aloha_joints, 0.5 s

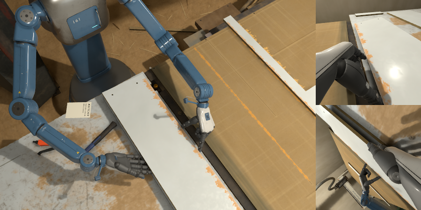R joints 59 36 -69 63 -33 42 -106, 940 -105 180, 20 91 37, 37 28 -89, 45, tips 79 147 106, 37 209 131, 6 218 144, -25 207 137, -57 177 118. L joints 42 17 -16 66 47 -62 15, 953 190 38, 0 -54 -84, -100 0 0, 100, tips 19 16 175, 21 -149 176, 8 -62 106, -14 -57 94, -30 -55 85. Torso joints 380. Camera 1475 -269 1768, -41 21 -89, 53 85 -5
[0.731, 0.296, -0.277, 1.158, 0.828, -1.083, 0.270, 0.74, 0.019, 0.016, 0.175, 0.021, -0.149, 0.176, 0.008, -0.062, 0.106, -0.014, -0.057, 0.094, -0.030, -0.055, 0.085, 1.032, 0.624, -1.197, 1.100, -0.584, 0.732, -1.842, 0.33, 0.079, 0.147, 0.106, 0.037, 0.209, 0.131, 0.006, 0.218, 0.144, -0.025, 0.207, 0.137, -0.057, 0.177, 0.118, 0.380]

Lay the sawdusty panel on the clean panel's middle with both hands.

[0.732, 0.293, -0.279, 1.155, 0.827, -1.081, 0.270, 0.73, 0.023, 0.015, 0.176, 0.022, -0.148, 0.177, 0.008, -0.062, 0.106, -0.014, -0.058, 0.094, -0.030, -0.056, 0.085, 1.039, 0.657, -1.189, 1.079, -0.593, 0.784, -1.849, 0.30, 0.079, 0.147, 0.106, 0.038, 0.203, 0.138, 0.006, 0.217, 0.146, -0.025, 0.207, 0.137, -0.057, 0.174, 0.122, 0.380]
